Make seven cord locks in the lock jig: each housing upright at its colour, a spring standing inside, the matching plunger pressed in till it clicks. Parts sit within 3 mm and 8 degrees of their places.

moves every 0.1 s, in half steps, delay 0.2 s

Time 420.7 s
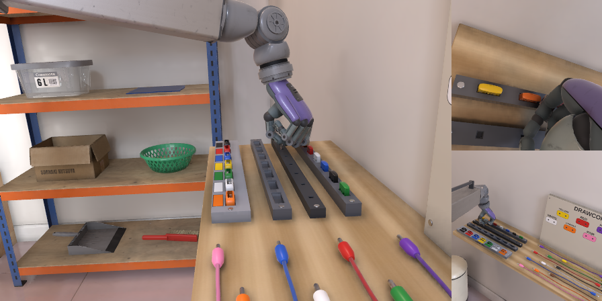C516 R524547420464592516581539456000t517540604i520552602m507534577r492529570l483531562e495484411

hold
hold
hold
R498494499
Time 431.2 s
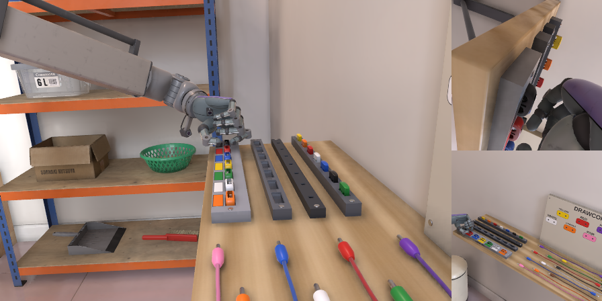C516 R496543417500538407600500500004t518532604i518564605m506537587r491531578l482532571e451510446

hold
R499500497
R500502496
R500504496
R500504496
R498504495
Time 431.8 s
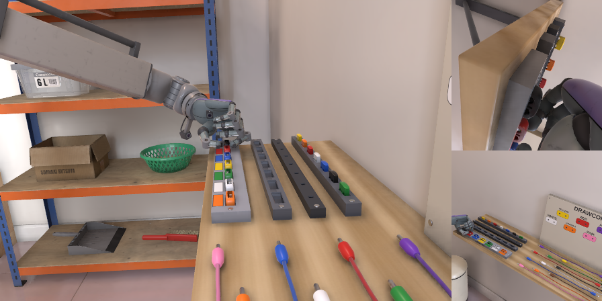C516 R496544417500538407600500500004t518532604i518564605m506537587r491531578l482532571e451512446

R498504495
hold
R499500497
hold
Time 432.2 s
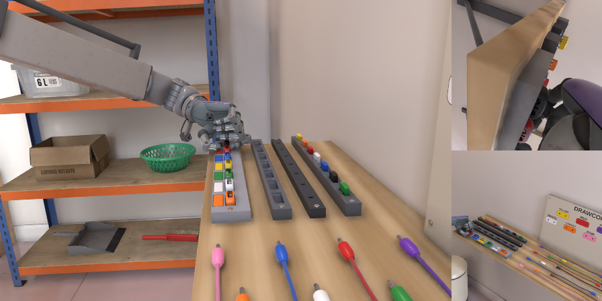C516 R496545416500538407600500501004t518532604i518564605m506537587r491531578l482532571e451513445

hold
Rt500504500i500497500
Rt500505500i500495499
hold
Ri500500499
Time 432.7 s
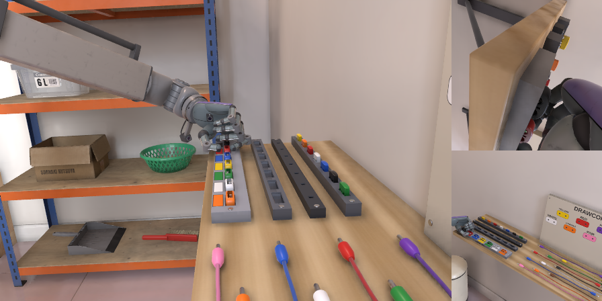C516 R496545416500538407600500500001t517533604i518563605m506536587r491531578l482532571e451513445

Ri500501500
Ri500499500
Rt501499499i501496499m500499499r500500498l501500499
Rm500498496r500499496l501499497
